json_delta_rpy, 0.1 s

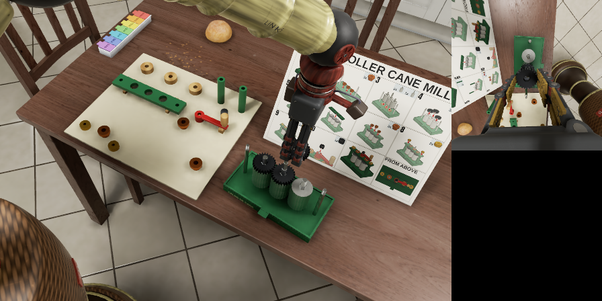R 711 -10 232, -1 1 -100, -83 -56 0, 49. Camera 356 -373 898, 26 51 -82, 90 -44 1

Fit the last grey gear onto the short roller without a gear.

{"arm": {"position": {"x": 3.2, "y": -7.0, "z": -8.8}, "rotation": {"roll": 0.1, "pitch": 0.1, "yaw": -1.2}, "grip": 0.33}}
